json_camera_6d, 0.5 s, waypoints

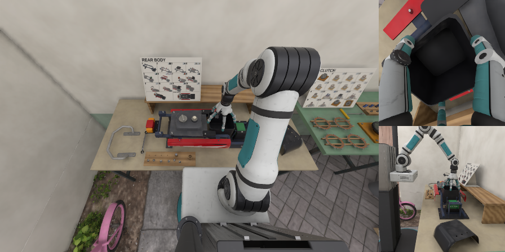R 218 -51 878, 2 57 82, 0 -82 58, 154, tips 0 -91 146, 88 -28 145, 48 66 148, -48 66 149, -91 -27 144. Base. Head 0 57. Camera 906, 0 -54 -84
{"arm": {"position": [0.218, -0.051, 0.878], "rotation": [-1.000, 0.009, 0.012, 0.000, -0.818, 0.575], "gripper": 0.154, "thumb": [0.000, -0.091, 0.146], "index": [0.088, -0.028, 0.145], "middle": [0.048, 0.066, 0.148], "ring": [-0.048, 0.066, 0.149], "little": [-0.091, -0.027, 0.144]}, "base": [0.000, 0.000, 0.000], "head": [0.001, 0.996]}

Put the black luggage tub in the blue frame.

{"arm": {"position": [0.218, -0.051, 0.879], "rotation": [-1.000, 0.007, 0.012, 0.001, -0.818, 0.576], "gripper": 0.158, "thumb": [0.000, -0.117, 0.129], "index": [0.103, -0.033, 0.135], "middle": [0.045, 0.061, 0.152], "ring": [-0.045, 0.060, 0.152], "little": [-0.105, -0.033, 0.134]}, "base": [0.000, 0.000, 0.000], "head": [0.001, 0.996]}
